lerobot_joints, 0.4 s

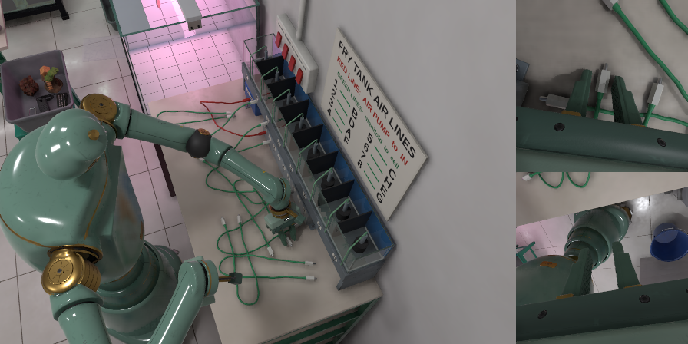R joints 107 69 -80 127 152 -112 83, 356 -243 255, -7 26 -96, 24 -93 -27, 26. L joints 70 1 -63 49 84 -76 -3, 625 -37 17, 21 -40 -89, -89 -45 0, 26. Torso joints 319. Base. Camera 463 -591 1351, 5 52 -85, 100 -7 2
{"right_j1.pos": 107.0, "right_j2.pos": 68.9, "right_j3.pos": -80.0, "right_j4.pos": 126.7, "right_j5.pos": 151.7, "right_j6.pos": -112.2, "right_j7.pos": 83.2, "right_grip.pos": 24, "left_j1.pos": 69.9, "left_j2.pos": 1.0, "left_j3.pos": -63.3, "left_j4.pos": 49.1, "left_j5.pos": 84.3, "left_j6.pos": -76.0, "left_j7.pos": -2.5, "left_grip.pos": 24, "t1.pos": 319.2, "forward.pos": 0.0, "left.pos": 0.0, "turn_left.pos": 0.0}

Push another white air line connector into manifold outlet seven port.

{"right_j1.pos": 107.0, "right_j2.pos": 68.9, "right_j3.pos": -80.0, "right_j4.pos": 126.7, "right_j5.pos": 151.7, "right_j6.pos": -112.2, "right_j7.pos": 83.2, "right_grip.pos": 24, "left_j1.pos": 69.9, "left_j2.pos": 1.0, "left_j3.pos": -63.4, "left_j4.pos": 49.2, "left_j5.pos": 84.3, "left_j6.pos": -76.0, "left_j7.pos": -2.4, "left_grip.pos": 0, "t1.pos": 319.3, "forward.pos": 0.0, "left.pos": -0.1, "turn_left.pos": 0.0}
